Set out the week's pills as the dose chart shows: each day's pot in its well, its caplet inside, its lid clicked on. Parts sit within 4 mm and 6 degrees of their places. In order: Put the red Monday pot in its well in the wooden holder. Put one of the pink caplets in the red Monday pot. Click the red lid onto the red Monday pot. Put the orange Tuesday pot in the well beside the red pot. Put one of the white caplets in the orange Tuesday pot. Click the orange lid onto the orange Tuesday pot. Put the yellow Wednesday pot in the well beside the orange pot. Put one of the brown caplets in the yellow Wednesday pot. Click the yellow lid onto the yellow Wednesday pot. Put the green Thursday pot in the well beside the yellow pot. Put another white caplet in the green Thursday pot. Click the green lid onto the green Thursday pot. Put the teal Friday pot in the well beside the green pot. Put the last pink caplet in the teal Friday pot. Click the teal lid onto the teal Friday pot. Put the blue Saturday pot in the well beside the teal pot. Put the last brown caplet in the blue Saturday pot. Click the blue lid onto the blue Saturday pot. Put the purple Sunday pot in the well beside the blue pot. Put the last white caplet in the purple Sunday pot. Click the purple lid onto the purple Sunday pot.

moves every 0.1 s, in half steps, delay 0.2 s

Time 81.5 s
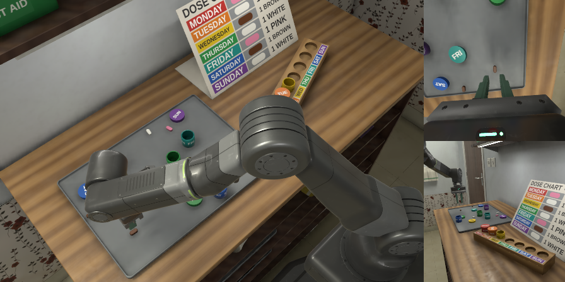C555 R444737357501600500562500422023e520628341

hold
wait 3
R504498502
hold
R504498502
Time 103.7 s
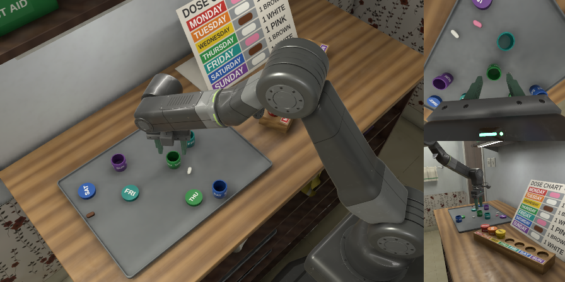C555 R468738409500600500600500493053e530624368

hold
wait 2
R504498502
hold
hold
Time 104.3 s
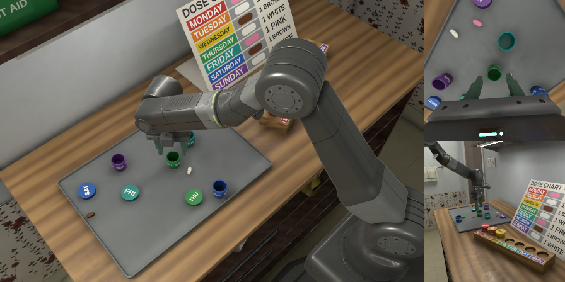C555 R469738410500600500600500493053e530624368

hold
R502516499
R502534499
R502540499
R503536500
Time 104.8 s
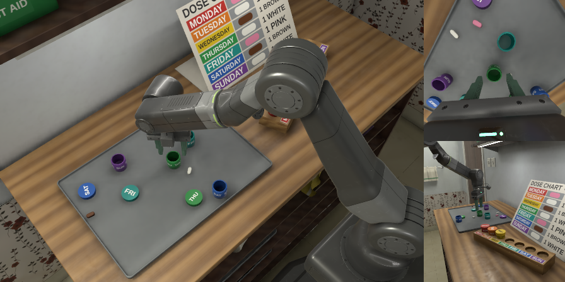C555 R469741410500600500600500493053e529625368

R503528500
R503520500
R502510499
hold
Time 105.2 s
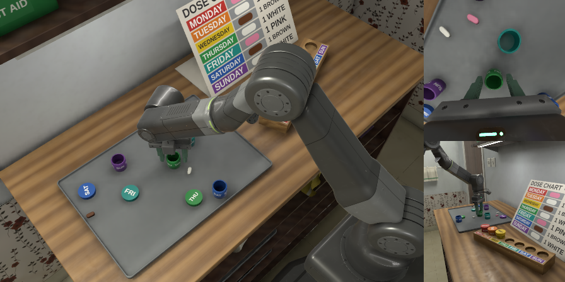C555 R469748410500600500600500493053e526628370

hold
R503498500500500500460
R503498500500500500460
R503498500500500500460
R503498500500500500460
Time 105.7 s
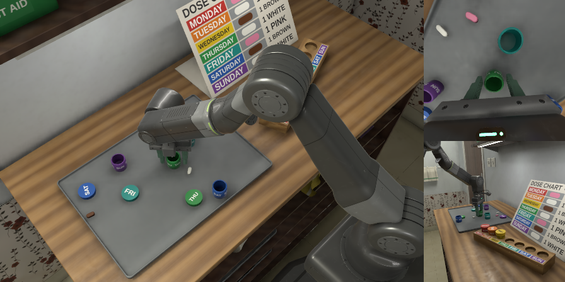C555 R469749410500600500600500493053e526628370

R503498500500500500490
R502498499500500500490
R502498499500500500490
hold
R503498500
